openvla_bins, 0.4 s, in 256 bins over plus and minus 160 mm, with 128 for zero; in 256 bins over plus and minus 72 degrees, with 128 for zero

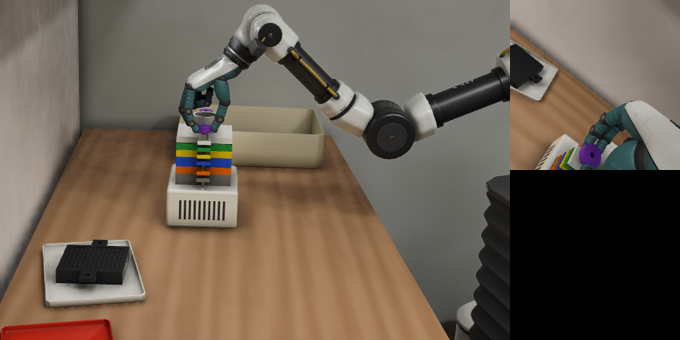R -96 -87 1648, -5 95 30, -100 -2 -9, 19, tips 15 30 124, 24 65 125, 6 64 124, -10 40 62, -21 39 56. Base. Camera 623, 5 -95 -30

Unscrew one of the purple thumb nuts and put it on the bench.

128 128 128 132 56 105 12 127 126 129 128 129 128 128 129 128 128 128 126 128 128 127 128 128 128
